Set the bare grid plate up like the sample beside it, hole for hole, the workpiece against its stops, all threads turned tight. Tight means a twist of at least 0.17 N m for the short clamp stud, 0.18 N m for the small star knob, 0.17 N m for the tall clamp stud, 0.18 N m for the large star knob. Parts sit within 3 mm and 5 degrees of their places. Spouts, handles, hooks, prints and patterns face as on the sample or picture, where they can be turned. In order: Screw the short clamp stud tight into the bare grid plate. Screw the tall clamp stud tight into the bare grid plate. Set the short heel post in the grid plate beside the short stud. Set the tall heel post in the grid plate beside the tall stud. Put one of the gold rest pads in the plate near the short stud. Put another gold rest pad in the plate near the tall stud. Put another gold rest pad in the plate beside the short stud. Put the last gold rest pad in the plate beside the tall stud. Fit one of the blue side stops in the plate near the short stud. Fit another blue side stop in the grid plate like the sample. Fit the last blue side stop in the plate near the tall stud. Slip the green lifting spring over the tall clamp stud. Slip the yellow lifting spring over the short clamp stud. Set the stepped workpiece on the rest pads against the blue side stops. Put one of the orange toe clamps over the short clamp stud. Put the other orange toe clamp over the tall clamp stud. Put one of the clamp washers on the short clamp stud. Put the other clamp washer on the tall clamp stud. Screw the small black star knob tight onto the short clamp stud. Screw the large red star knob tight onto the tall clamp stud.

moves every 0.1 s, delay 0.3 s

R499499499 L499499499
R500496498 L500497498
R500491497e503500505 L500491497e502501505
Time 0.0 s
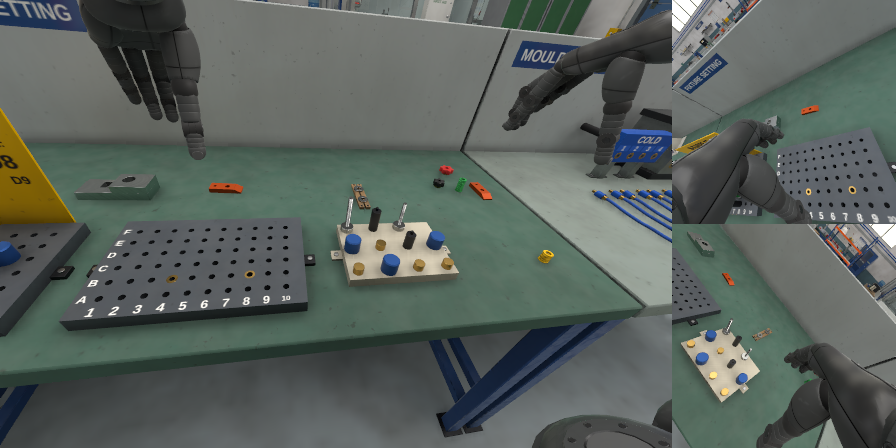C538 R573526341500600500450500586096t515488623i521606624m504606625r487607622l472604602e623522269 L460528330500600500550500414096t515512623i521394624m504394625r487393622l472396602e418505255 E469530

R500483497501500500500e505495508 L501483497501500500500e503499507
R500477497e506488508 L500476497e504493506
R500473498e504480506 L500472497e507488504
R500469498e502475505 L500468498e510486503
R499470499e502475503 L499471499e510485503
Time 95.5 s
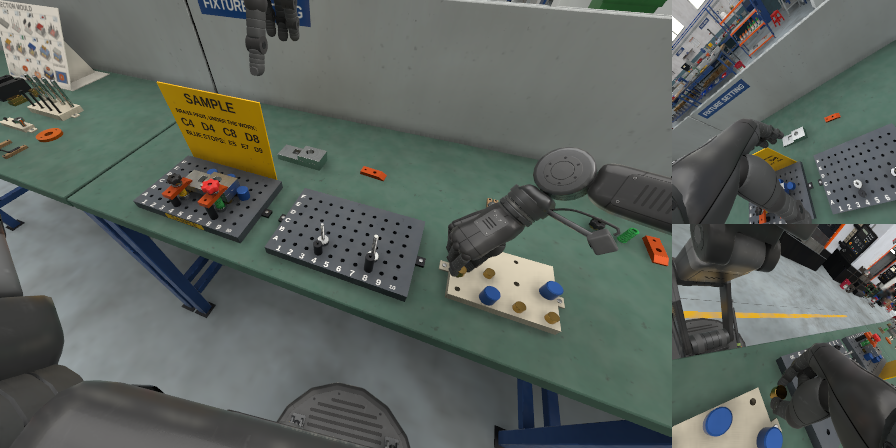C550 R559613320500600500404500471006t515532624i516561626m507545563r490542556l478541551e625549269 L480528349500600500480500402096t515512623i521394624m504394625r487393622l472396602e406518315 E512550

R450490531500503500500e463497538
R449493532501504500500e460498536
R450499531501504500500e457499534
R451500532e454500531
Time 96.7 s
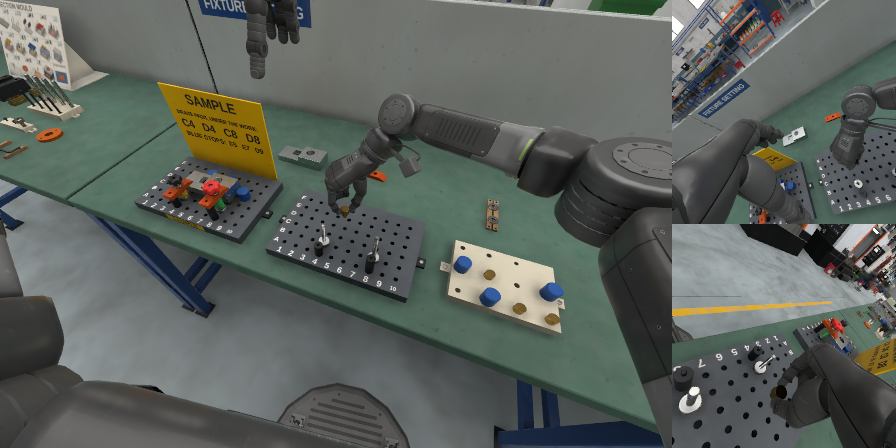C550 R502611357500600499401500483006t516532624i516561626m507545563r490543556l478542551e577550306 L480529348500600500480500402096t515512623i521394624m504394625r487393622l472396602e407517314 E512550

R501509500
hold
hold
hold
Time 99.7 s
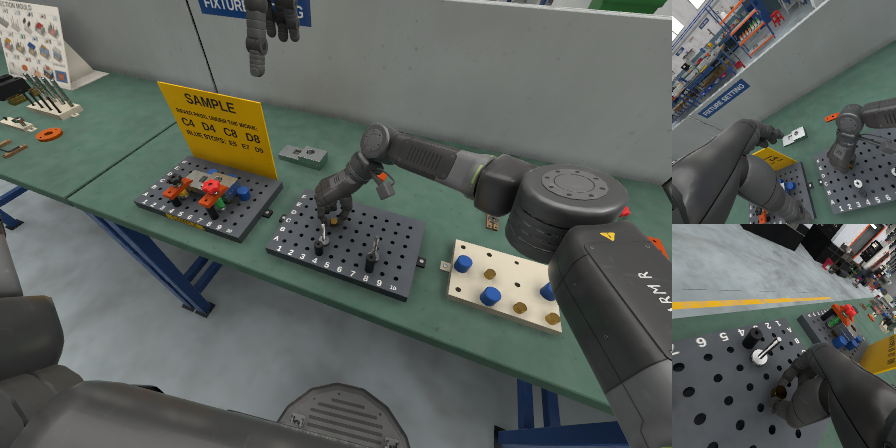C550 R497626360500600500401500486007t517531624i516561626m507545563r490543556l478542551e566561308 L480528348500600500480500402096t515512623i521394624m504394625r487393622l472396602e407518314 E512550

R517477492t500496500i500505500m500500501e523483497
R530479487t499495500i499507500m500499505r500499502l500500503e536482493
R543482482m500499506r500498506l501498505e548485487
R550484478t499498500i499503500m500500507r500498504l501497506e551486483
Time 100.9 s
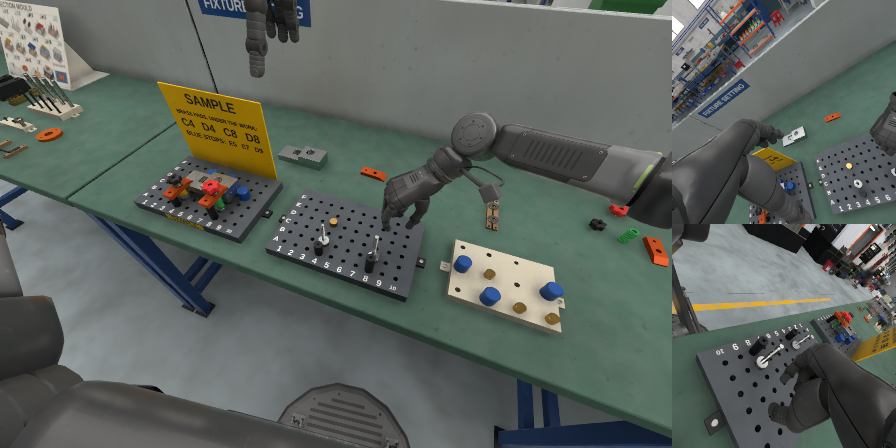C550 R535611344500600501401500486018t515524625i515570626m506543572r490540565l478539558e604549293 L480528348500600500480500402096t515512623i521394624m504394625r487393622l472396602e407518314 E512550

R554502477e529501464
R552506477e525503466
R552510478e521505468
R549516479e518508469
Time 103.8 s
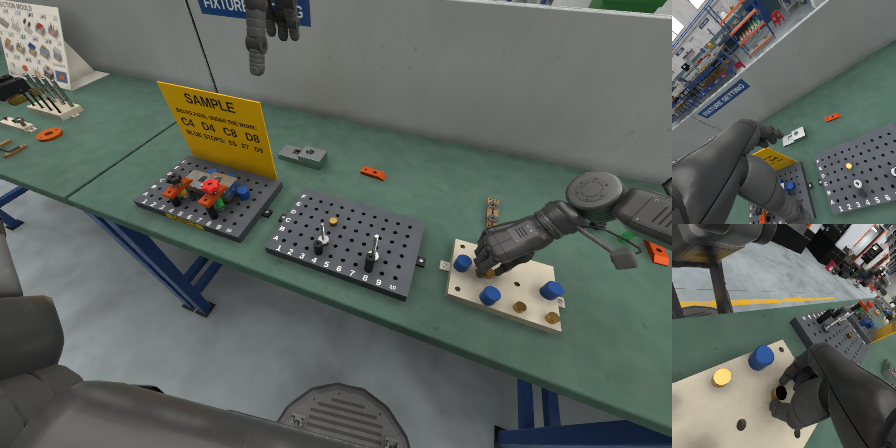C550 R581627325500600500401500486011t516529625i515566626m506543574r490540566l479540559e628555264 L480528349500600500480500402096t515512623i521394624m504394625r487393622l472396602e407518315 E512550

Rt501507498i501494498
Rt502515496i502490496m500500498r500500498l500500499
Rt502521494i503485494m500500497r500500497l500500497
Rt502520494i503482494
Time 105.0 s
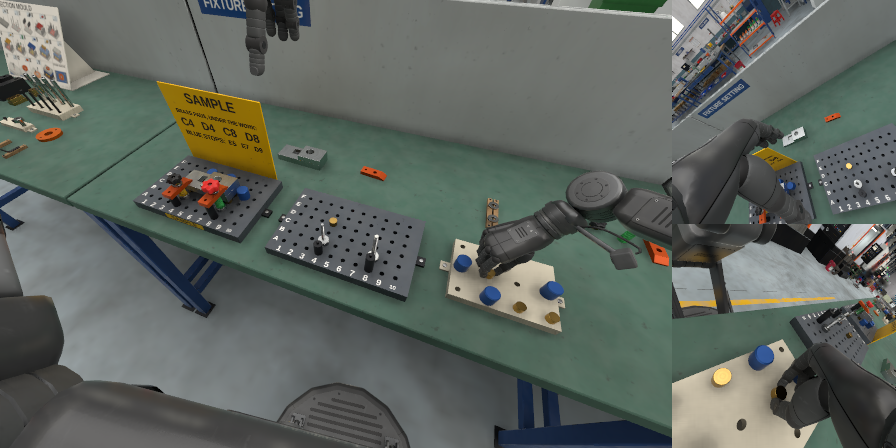C550 R581627325500600500401500486006t515531624i516560626m507544568r490540560l479541554e628555263 L480528349500600500480500402096t515512623i521394624m504394625r487393622l472396602e407518314 E512550

R500494498
R500485498
R495474501m500501499r500501499
R486467505
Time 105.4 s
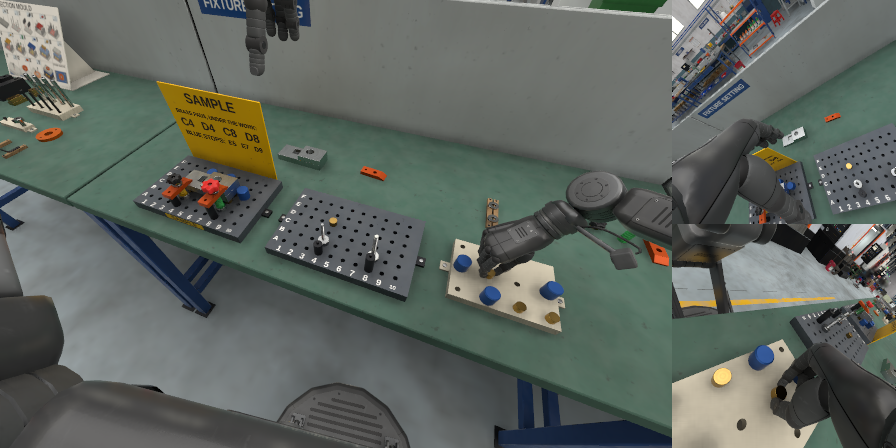C550 R581627325500600500401500486006t515531624i516560626m507544564r490541557l478541552e628555263 L480528349500600500480500402096t515512623i521394624m504394625r487393622l472396602e407518314 E512550

R472468511
R458473517r499502499e486489526
R449481521e480491534
R445487522e477492535
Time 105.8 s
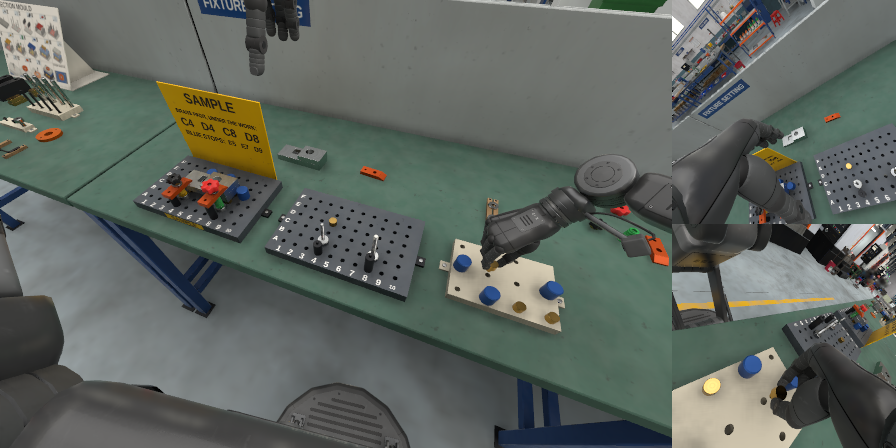C550 R578617326500600500401500486006t515531624i516560626m507545563r490542556l478541551e628552263 L480528349500600500480500402096t515512623i521394624m504394625r487393622l472396602e406518314 E512550

R444493522e473496537
R444497522e470498536
R445501522e465501538
R446504522e464503534
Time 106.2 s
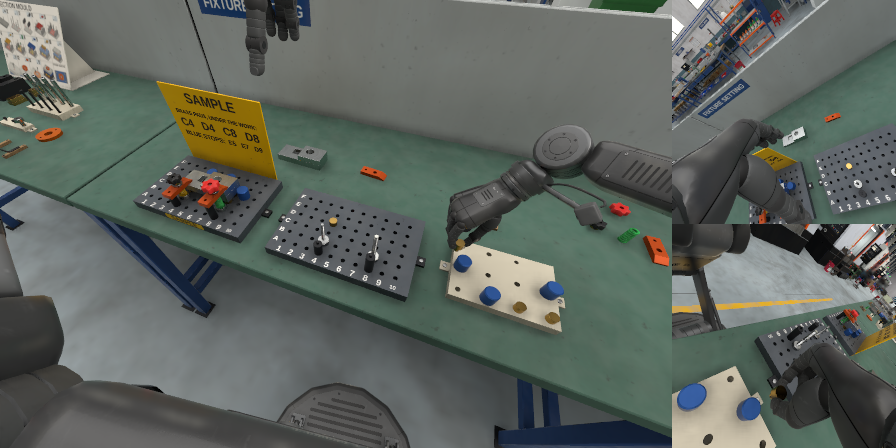C550 R559611334500600500401500486006t515531624i516560626m507545563r490543556l478542551e621549274 L480528349500600500480500402096t515512623i521394624m504394625r487393622l472396602e407517314 E512550

R447510521e462506532
R451514520
R463518514
R478519508
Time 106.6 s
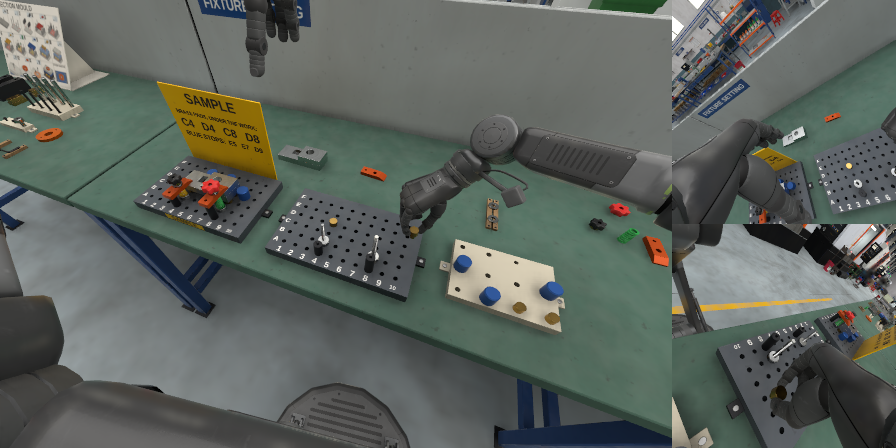C550 R538612344500600500401500486006t515531624i516560626m507545563r489543556l478542551e608549289 L480528349500600500480500402096t515512623i521394624m504394625r487393622l472396602e407518314 E512550

R492514503
R499508500
hold
Rt503518495i502482494
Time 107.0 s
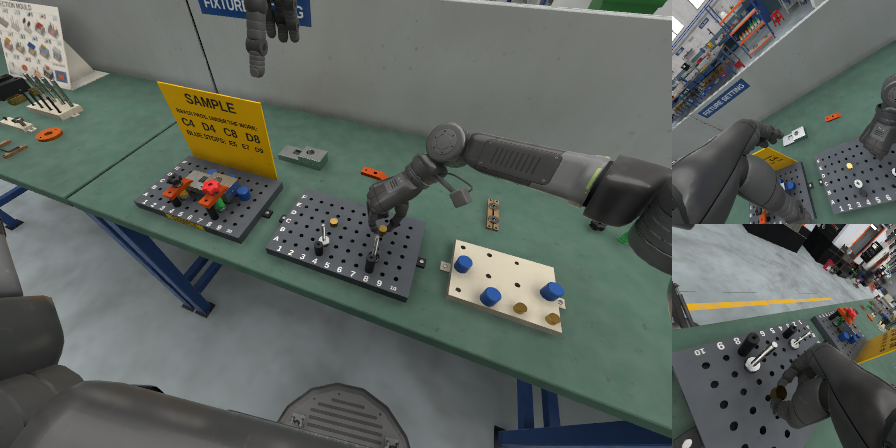C550 R525620349500600500401500486006t515531624i516560626m507545563r489543556l478542551e596553297 L480529348500600500480500402096t515512623i521394624m504394625r487393622l472396602e407518314 E512550

hold
hold
hold
hold
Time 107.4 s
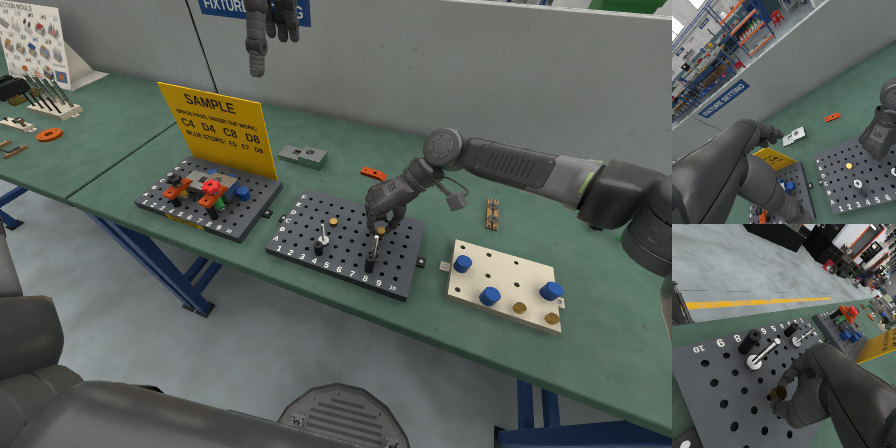C550 R524621349500600500401500486006t516531624i515560626m507545563r489543556l478542551e595555298 L480528348500600500480500402096t515512623i521394624m504394625r487393622l472396602e407518314 E512550

R502498498
hold
hold
R500499499
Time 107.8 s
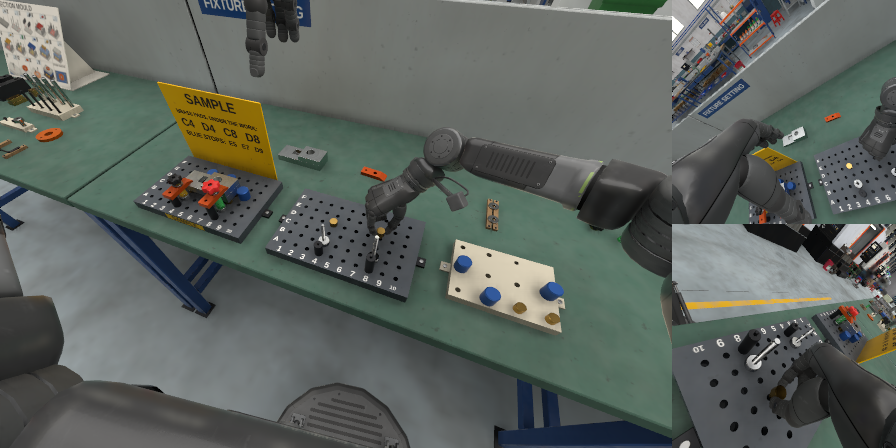C550 R524621349500600500401500486006t517531625i515560626m507545563r489543556l478542551e596555298 L480529348500600500480500402096t515512623i521394624m504394625r487393622l472396602e407518314 E512550

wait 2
R500501500
R500502500
R500503500t500517494i503481493
R501503499
R501504499
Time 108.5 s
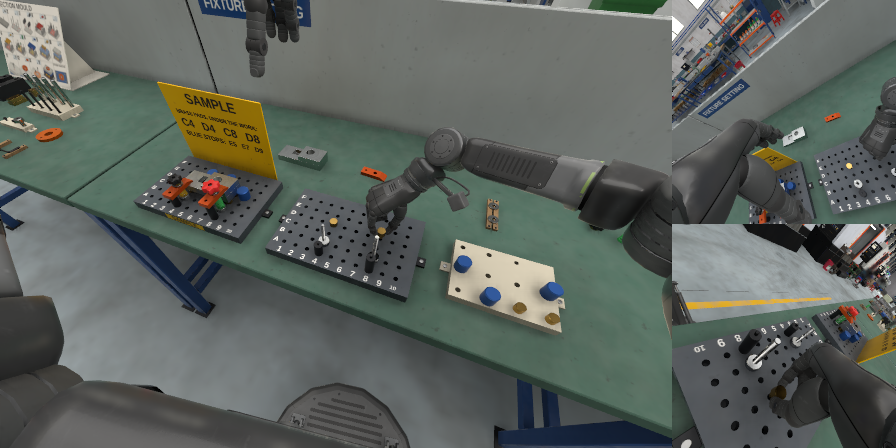C550 R525621349500600500401500486006t517531625i515560626m507545563r489543556l478542551e596555298 L480529348500600500480500402096t515512623i521394624m504394625r487393622l472396602e407518314 E512550

R501504499
R500504499
R500504499
R500505499
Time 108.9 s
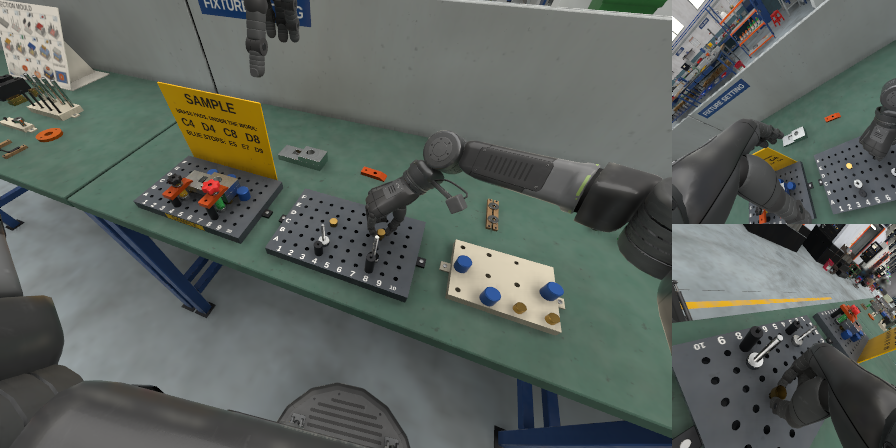C550 R525623349500600500401500486006t516531624i515560626m507545563r489543556l478542551e595556298 L480529348500600500480500402096t515512623i521394624m504394625r487393622l472396602e407518314 E512550

R501505499
R501504499e499500501
R500501499
hold
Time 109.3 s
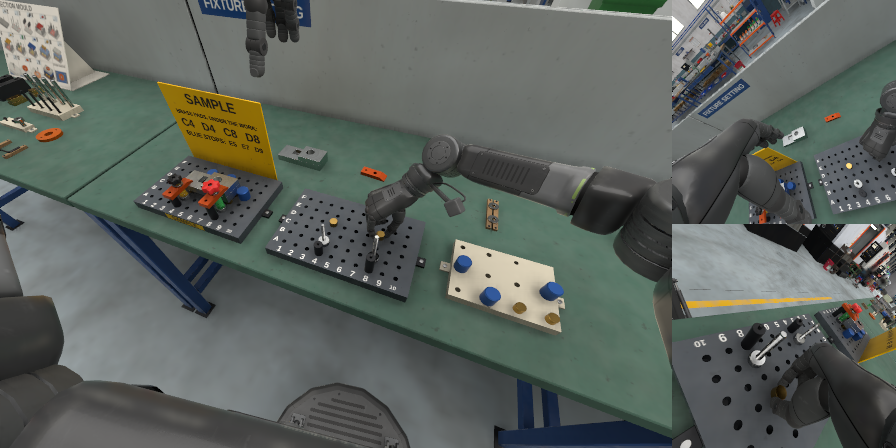C550 R525625349500600500401500486006t516531624i515560626m507545563r489543556l478542551e595558298 L480528349500600500480500402096t515512623i521394624m504394625r487393622l472396602e407518314 E512550

hold
hold
Rt500511497i502489496
Rt500502500i500498500
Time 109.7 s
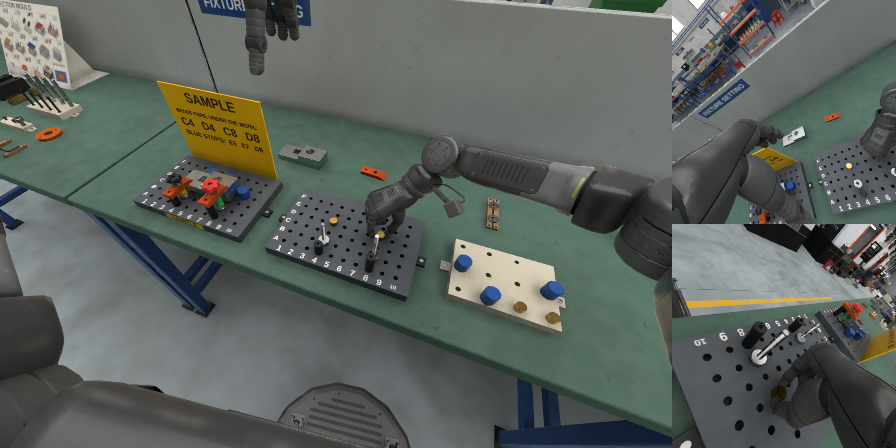C550 R525625349500600500401500486006t516531624i515560626m507545563r489543556l478542551e595557298 L480528349500600500480500402096t515512623i521394624m504394625r487393622l472396602e407518314 E512550

R501500499t500499500i500501500
R501499499t500499500i500502500
R502492499t500499500i500502500
R504483497t500498500i500503500
R513478490t499493499i499509499m500499503r500498502l500499502
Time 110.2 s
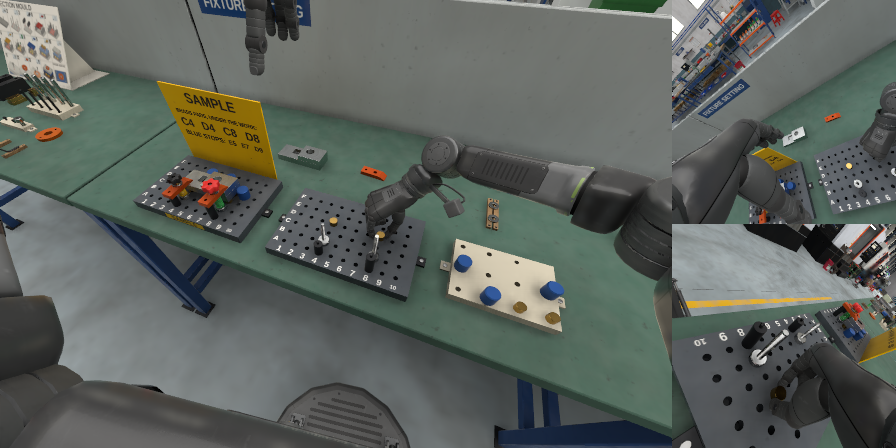C550 R525625349500600500401500486008t516529625i515560626m507545563r489543556l478542551e595557298 L480528349500600500480500402096t515512623i521394624m504394625r487393622l472396602e407518314 E512550

R525479482t499494499m500497504r500499504l500499503e526486484
R537483475t499497500i499505500m500499507r500498507l501497504e534487477
R544485471i500501500m500500506l501499505e539489469
R547489468t500501500m500501506r500500504e540492464
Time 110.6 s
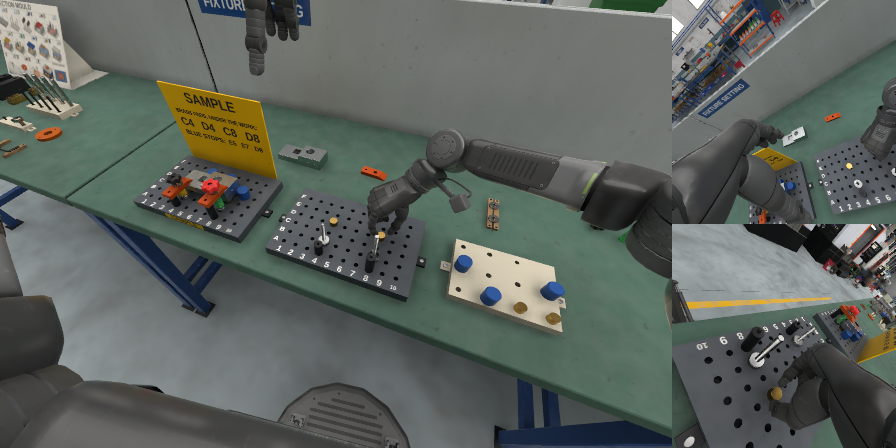C550 R526620348500600500401500486013t516527625i515564626m507545563r490543556l478541551e598554297 L480528348500600500480500402096t515512623i521394624m504394625r487393622l472396602e407517314 E512550

R547490468t500501500m500500502r500500502l500500503e538494461
R547493467m499500502r500500502e533496462
R547494468m499500502l500500502e531496459
R547496468
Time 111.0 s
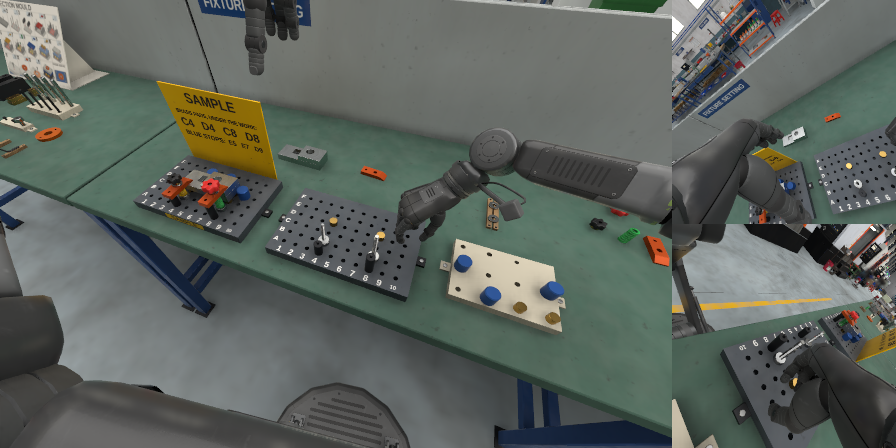C550 R542615338500600501401500486018t515523625i515570625m507543571r490541563l479539557e612550285 L480528348500600500480500402096t515512623i521394624m504394625r487393622l472396602e407518314 E512550

R547498468r500499501l501500501
R547500468
R546503468r500499501
R545508469e515501460
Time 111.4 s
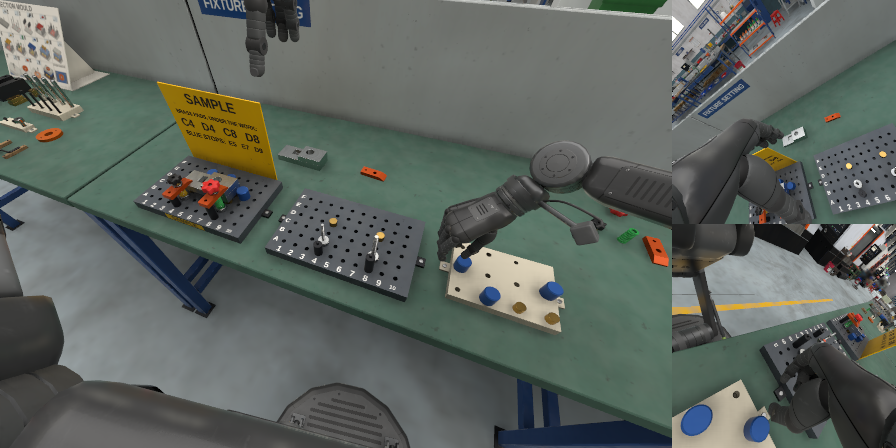C550 R560613326500600501401500486017t515524624i515570625m506543573r490541565l478539559e625549269 L480528349500600500480500402096t515512623i521394624m504394625r487393622l472396602e407518314 E512550

R543513470
R534521477
R523526483
R512527492
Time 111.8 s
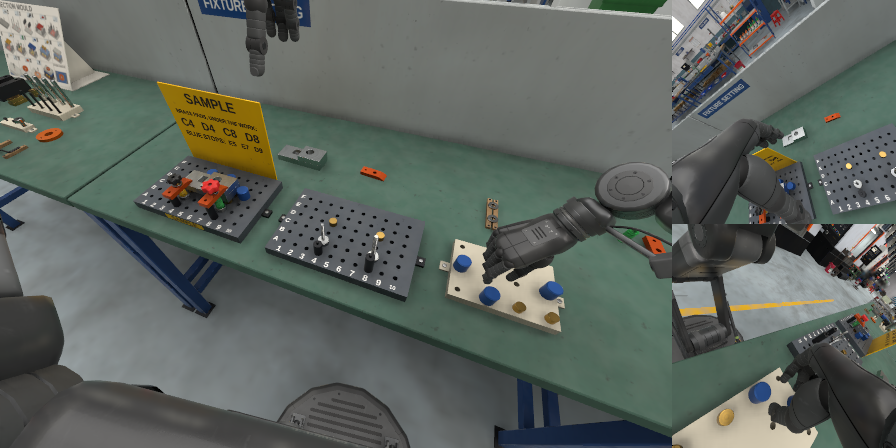C550 R576614315500600501401500486017t515524624i515570625m506543574r490540566l479539559e632550252 L480528349500600500480500402096t515512623i521394624m504394625r487393622l472396602e407518315 E512550

R504521497
R499511500
R498504500
hold
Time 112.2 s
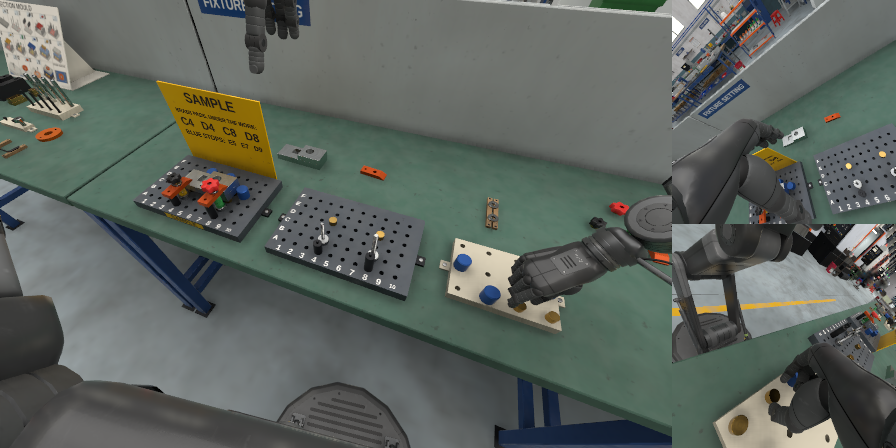C550 R589623307500600500401500486017t515524624i515570625m506543574r490540566l479539559e634552244 L480528349500600500480500402096t515512623i521394624m504394625r487393622l472396602e407517315 E512550

hold
Ri500499500
hold
Rt500503500i500497500
Rt500505500i500495500
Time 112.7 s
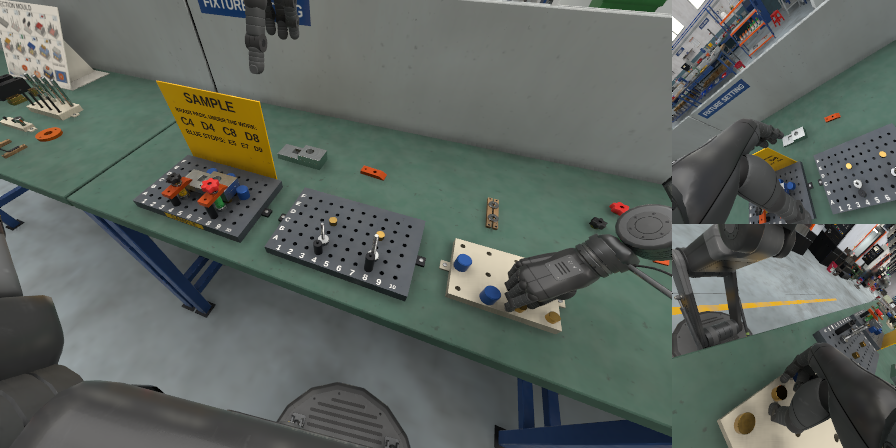C550 R589627307500600500401500486017t515524624i515570625m506543574r490540566l479539559e634553245 L480528349500600500480500402096t515512623i521394624m504394625r487393622l472396602e407517315 E512550

R500499499
Rt500505500i500494500
Rt500504500i500494500
Rt499504500i500494500
Rt500504500i501494500
Rt500504499i501495499
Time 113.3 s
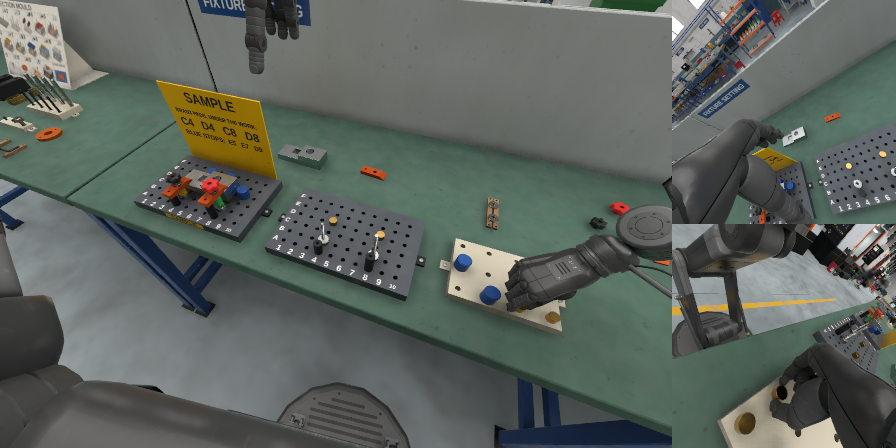C550 R589626306500600500401500486010t515529624i515566626m506543574r490540566l479539559e634553245 L480528349500600500480500402096t515512623i521394624m504394625r487393622l472396602e407517315 E512550

Rt501510497i502489496m500500498r500501498l500500498
Rt502516494i503484493m500500497r500500497
Rt502517494i502483494l501500497
Rt502518494i502483494m500500497r500500497
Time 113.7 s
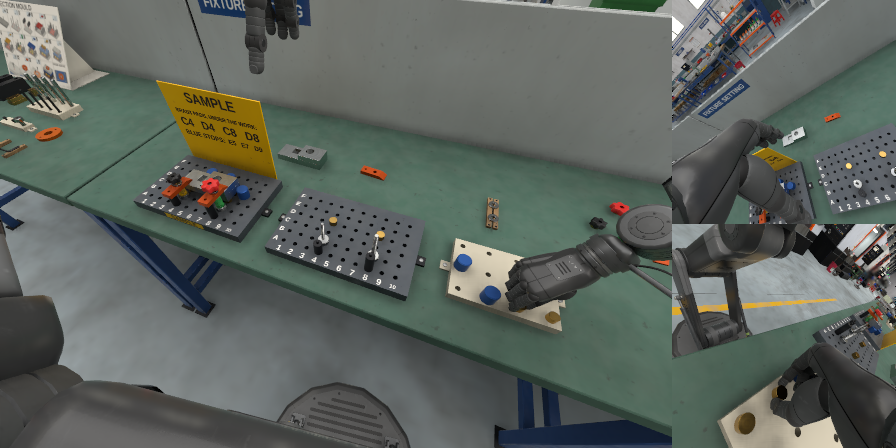C550 R589626306500600500401500486007t515531625i515562626m506543574r490540566l479539559e634553245 L480528349500600500480500402096t515512623i521394624m504394625r487393622l472396602e407517315 E512550

Rt501513497i501488497m500500497r500500497l501501497
Rt501508498i501493498m500500497
Rm500500497r500500497l500500498
Rm500500497l500500498
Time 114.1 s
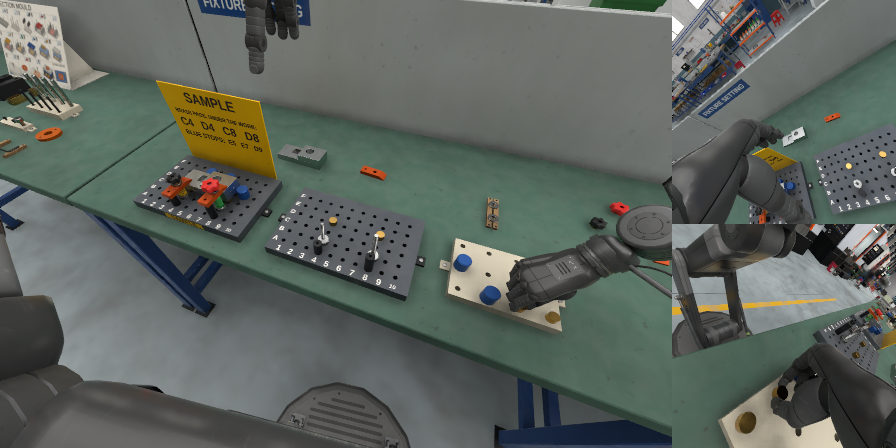C550 R589627306500600500401500486005t515532624i515561625m506543571r490540563l479539557e634553245 L480528349500600500480500402096t515512623i521394624m504394625r487393622l472396602e407517314 E512550

Rm500500497r500501497l500500498
hold
R499498500m500501498l500501499
R499490499
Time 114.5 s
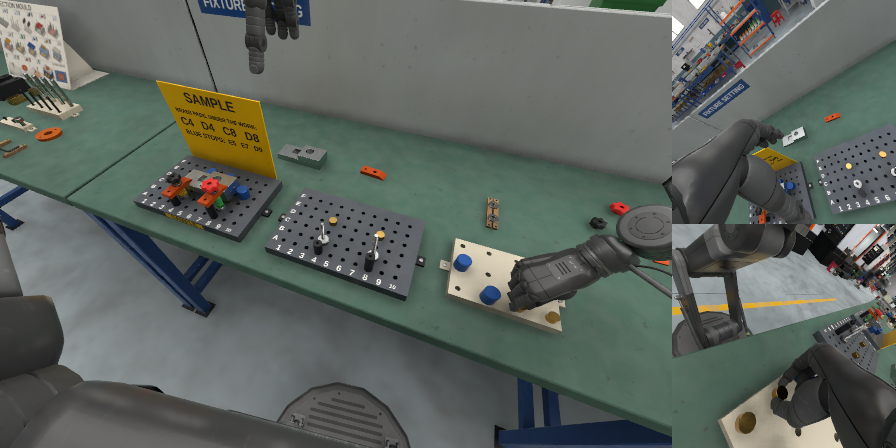C550 R589626306500600500401500486006t515531624i515561625m506544567r490540560l479540554e634553245 L480528349500600500480500402096t515512623i521394624m504394625r487393622l472396602e407517315 E512550

R498480500t502509498m500501498r500501499l500501499
R491470503
R482466508500501500500
R469466515500502500500e496489517
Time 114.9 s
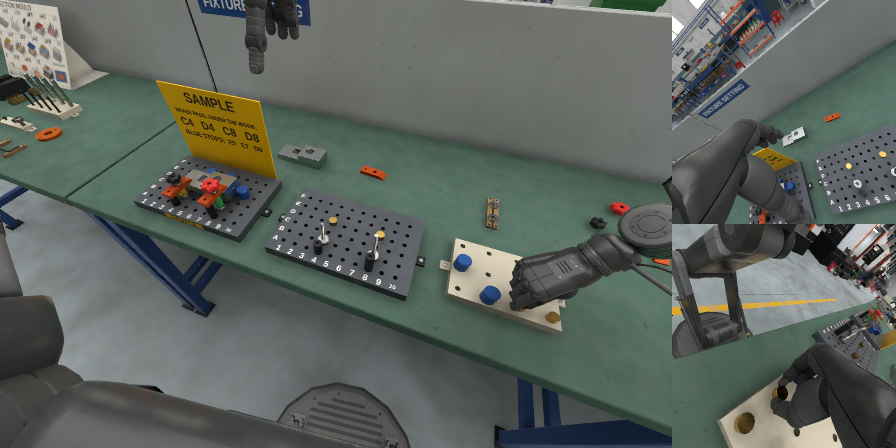C550 R589625306500600500401500486007t515531624i515561625m506544565r490541558l478541552e634553244 L480528349500600500480500402096t515512623i521394624m504394625r487393622l472396602e407517314 E512550

R458469519500502500500t501511497i502490497r500501499e493486527
R452474523500502500500t501512496i502488496
R449477524500503500500t501514496i502487496l500501499
R449479524
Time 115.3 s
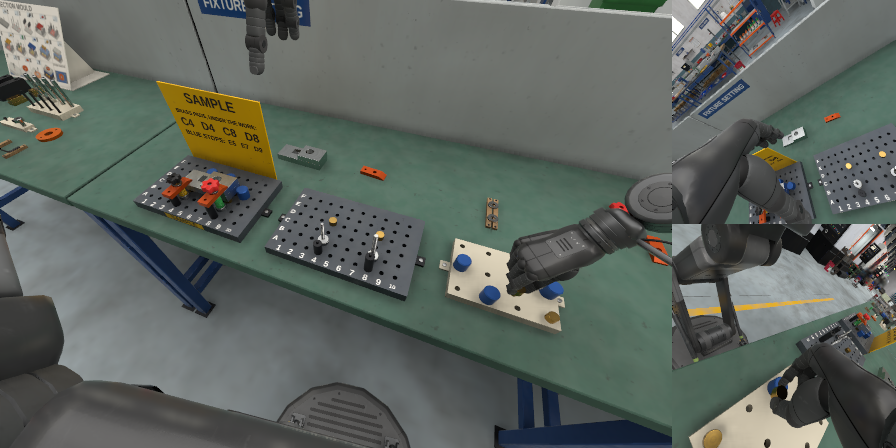C550 R581613311500600500401500488007t516531625i515562626m506545563r490542557l478541552e634550247 L480528349500600500480500402096t515512623i521394624m504394625r487393622l472396602e407518315 E512550

R448481524500502500500t500511497i501489497m500500499e482489540
R449484524500503500500t500508498i501492498e477488541
R448486524e474490541
R448488524501503501500t501510497i502490497e472493539
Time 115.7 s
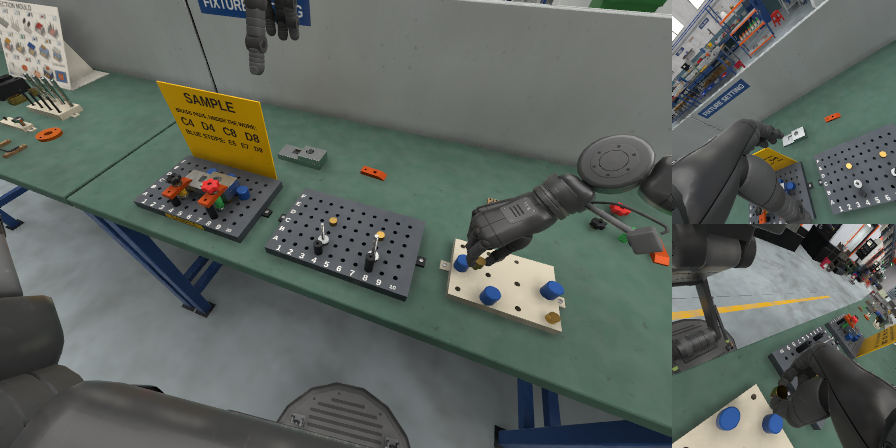C550 R565605319500600500400500490006t516532624i516561626m506545563r490543556l478542551e629546260 L480528349500600500480500402096t515512623i521394624m504394625r487393622l472396602e407517314 E512550

R448490524t501512496i502488496e468493539
R447492525501503501500t501513496i502486496e465493538
R448495525t502515495i502485495e462493536
R447498525500503500500t502517495i503483494
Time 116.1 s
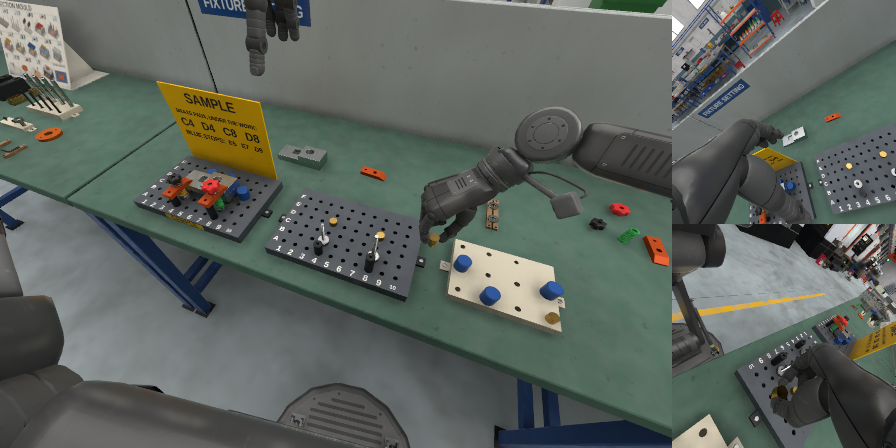C550 R542599330500600500400500494006t515532624i516562626m506545562r490543556l478542551e619542277 L480528349500600500480500402096t515512623i521394624m504394625r487393622l472396602e407518314 E512550

R448501524t502517494
R448505524501503500500
R450511524i502483494e455507526
R453521522501503500500e453511524
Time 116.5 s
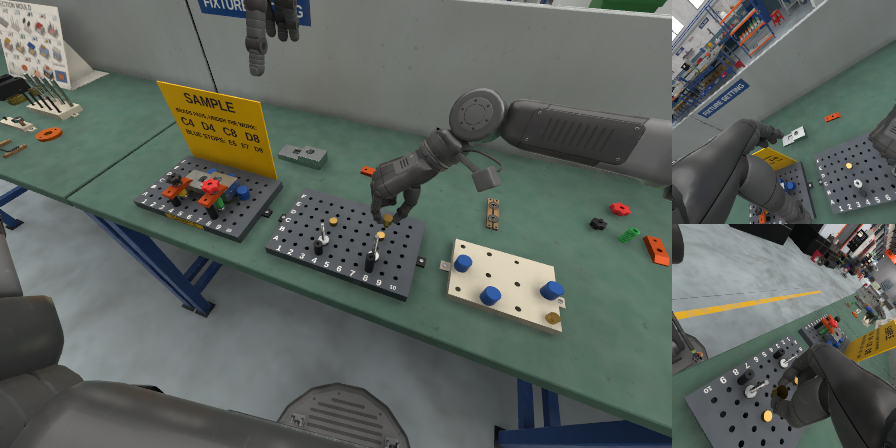C550 R521598340500600499400500497006t516532624i516561626m506545562r490543556l478542551e604539291 L480528349500600500480500402096t515512623i521394624m504394625r487393622l472396602e407518314 E512550

R459528520e457517519
R468537515501503501500e466524514
R480541510e476527509
R491534504e487521504
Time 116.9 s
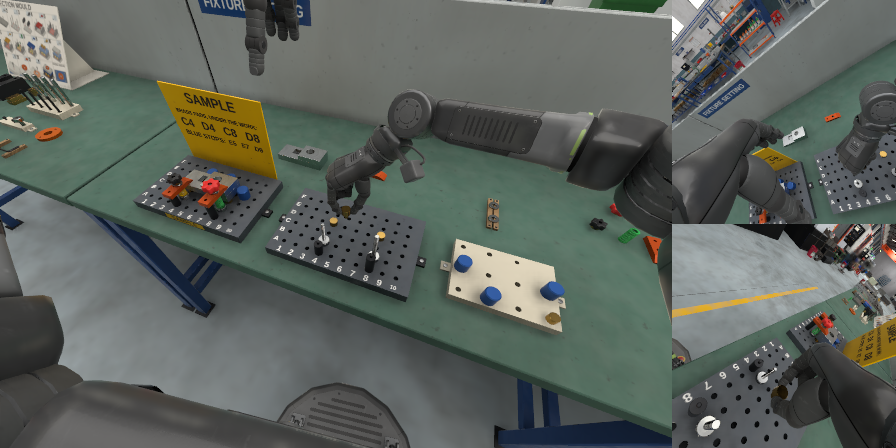C550 R504602348500600500400500500006t516532624i515561626m506545562r490543556l478542551e586542302 L480528348500600500480500402096t515512623i521394624m504394625r487393622l472396602e407517314 E512550

R498524501501501500500
R501512499
Rt502512497i502488496
Rt501507498i501492498r499501500
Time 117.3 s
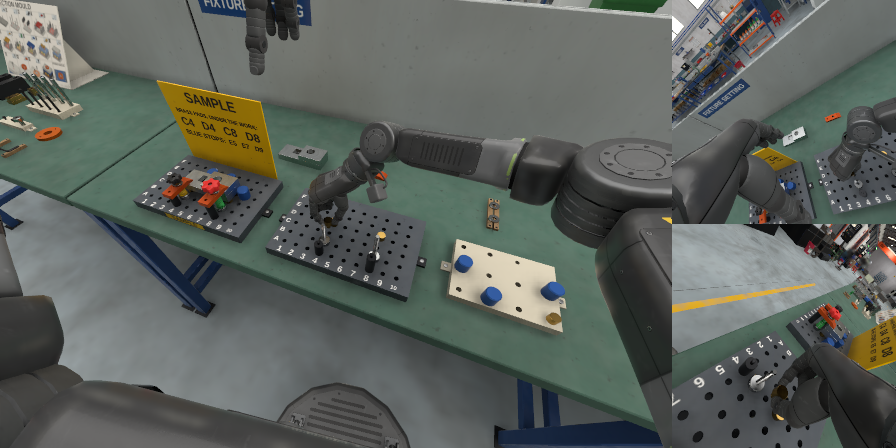C550 R494618353500600500400500502006t516532624i515561626m506545562r490543556l478542551e576551306 L481528348500600500480500402096t515512623i521394624m504394625r487393622l472396602e407517314 E512550

Rm500500501
R501499499t501508498
R501500498l501500501
R502502498
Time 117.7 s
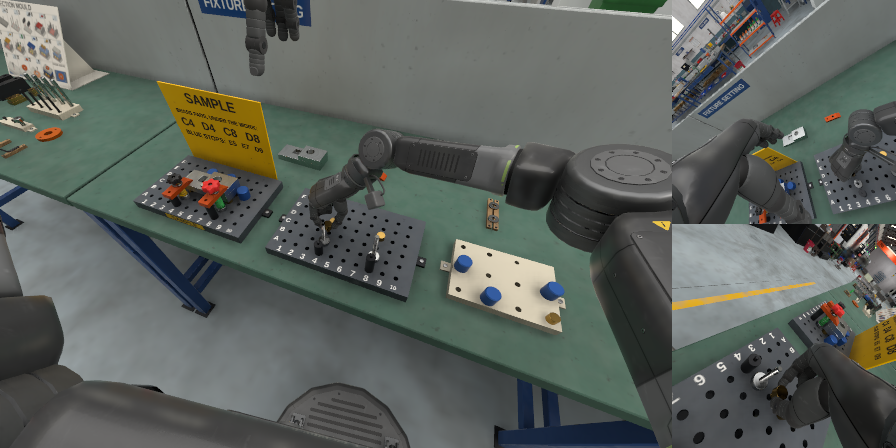C550 R494620353500600500400500503006t516532624i515562626m506545562r490543556l478542551e575553306 L480528348500600500480500402096t515512623i521394624m504394625r487393622l472396602e407518314 E512550

R503503497
R502504498
R501503498
R500503499
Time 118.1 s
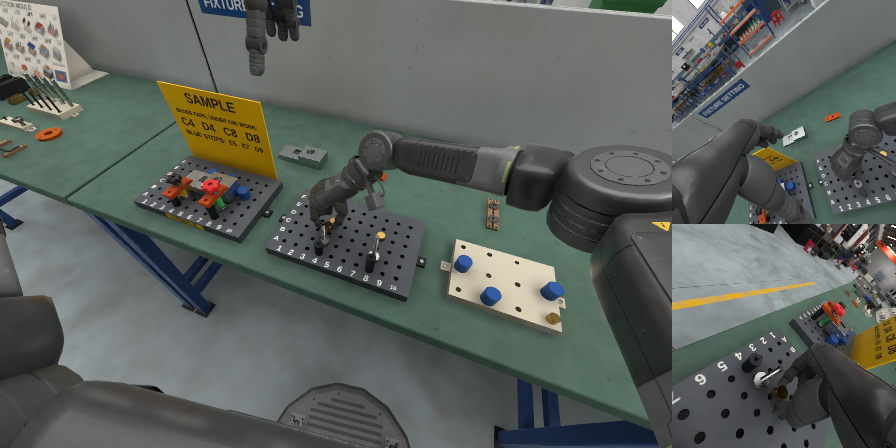C550 R494621353500600500400500503007t516532624i515562626m506545563r489543556l478542551e575553306 L480528348500600500480500402096t515512623i521394624m504394625r487393622l472396602e407518314 E512550

R501503499
R501504499
R501505499
R501505499
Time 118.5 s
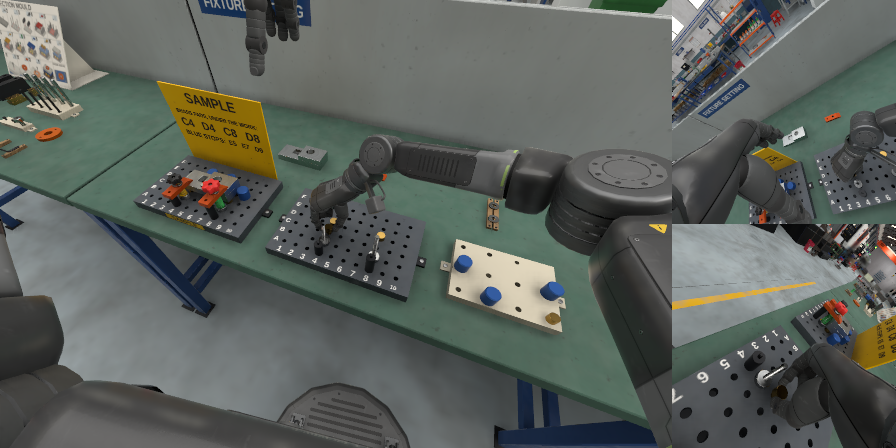C550 R495623353500600500400500503007t516532624i515562626m506545563r489543556l478542551e576554306 L480528348500600500480500402096t515512623i521394624m504394625r487393622l472396602e407518314 E512550

R501505499
hold
R501501499500500500500t500509498i501491497r500499500
Rt501511497i502489497
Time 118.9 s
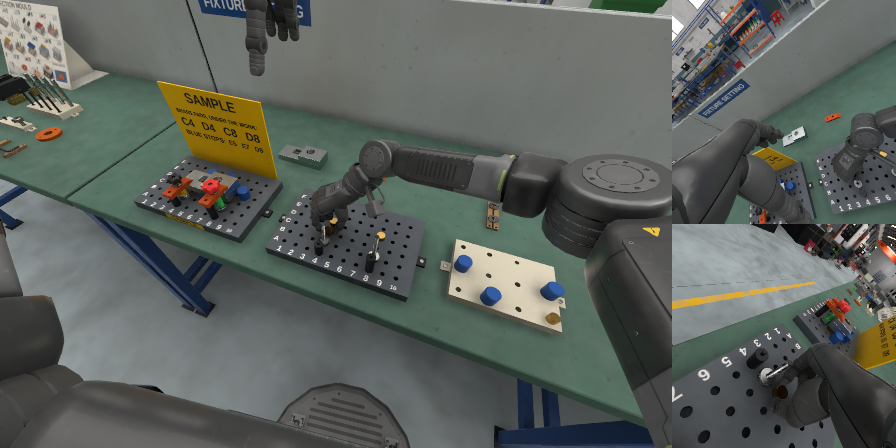C550 R495625353500600500400500503007t516532624i515562626m506545563r489543556l478542551e575556306 L480528348500600500480500402096t515512623i521394624m504394625r487393622l472396602e407518314 E512550

Rt501513496i502487496
R501499499t501515495i502486495r500500499l500500499
hold
Rt501514496m500501500r500501499
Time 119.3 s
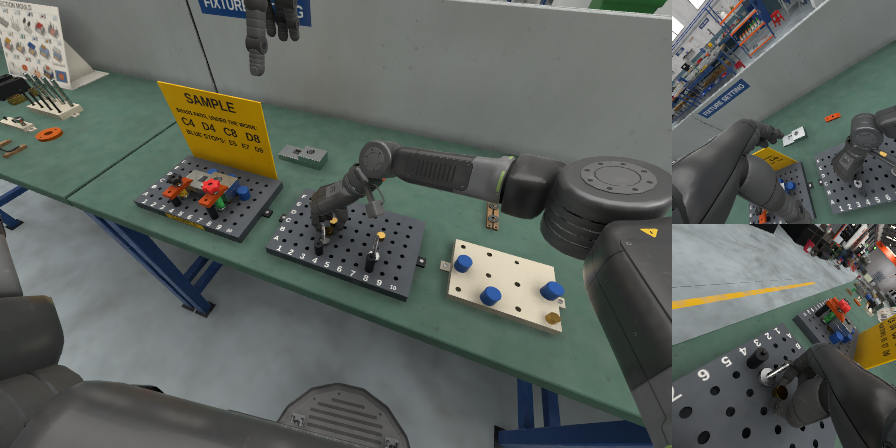C550 R495625353500600500400500503006t516531624i515561626m506545563r490543557l478542552e575557306 L480528349500600500480500402096t515512623i521394624m504394625r487393622l472396602e407518314 E512550

hold
Rt501513496
Rt500506498i501493498
Rt500500499i500501500m500499500r500499500
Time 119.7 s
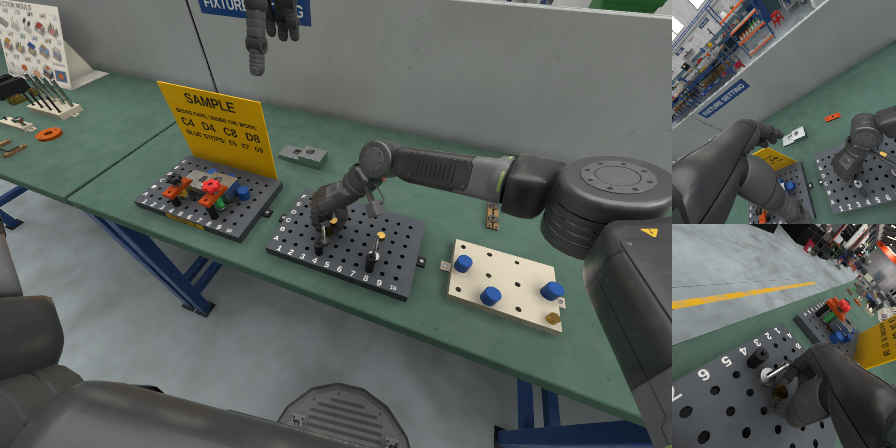C550 R495625353500600500400500503006t516532624i515561625m506545563r490543556l478542551e575557306 L480528349500600500480500402096t515512623i521394624m504394625r487393622l472396602e407518314 E512550

R501500499t500499500
Rt500499500i500502500
R501494499t500498500i499502500
R501484498t500497500i499504500
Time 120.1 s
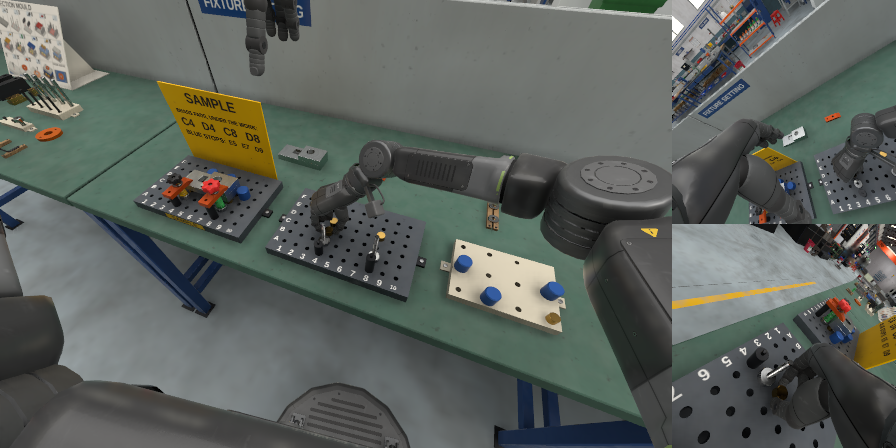C550 R495625353500600500400500503008t516531624i515562626m506545563r490543556l478542551e575557306 L480528348500600500480500402096t515512623i521394624m504394625r487393622l472396602e407518314 E512550

R504469497500499500500t500494500i500507500m500499505r500500503l500499501
R509457495500497500500t500496500i500505500m500499504r500499504l501498505e510475498
R517450491500496500500m500501506r500498507l500498504
R527450486500496500500m500500506l501498506
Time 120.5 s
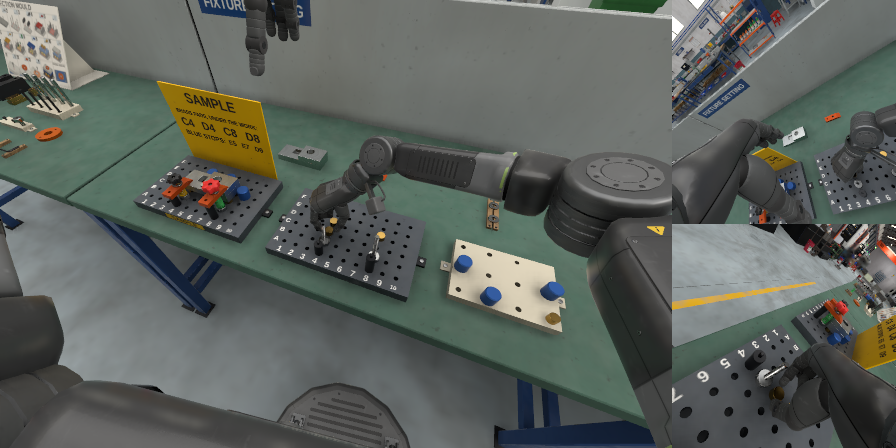C550 R495622353500600500400500503012t516528624i515565625m506544563r490542556l478542551e576555306 L480528348500600500480500402096t515512623i521394624m504394625r487393622l472396602e407518314 E512550

R537456481500496500500m500500503r500500504
R543462478499496500500m500500502r500500502l501500504e540480480 Le500500500
R548469476499496500500m500500502r500500502l500500502e542484476
R551474475499496500500r500500502e542487473
